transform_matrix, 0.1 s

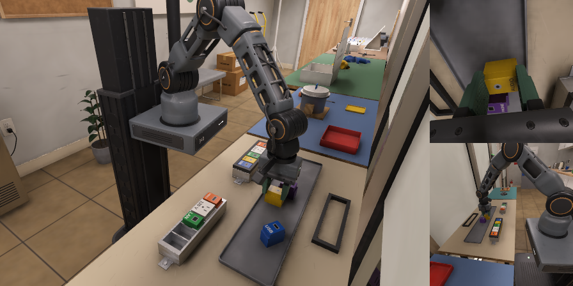R 493 -215 50, 1 0 -100, -100 8 -1, 39. Base. Camera 567 -761 481, -37 79 -49, 90 44 2
matrix: -0.084 -0.996 0.008 0.493 -0.996 0.084 0.002 -0.215 -0.003 -0.008 -1.000 0.050; gripper: 0.039
base: 0.000 0.000 0.000

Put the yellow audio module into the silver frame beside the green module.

matrix: -0.085 -0.996 0.008 0.493 -0.996 0.085 0.001 -0.215 -0.002 -0.008 -1.000 0.053; gripper: 0.033
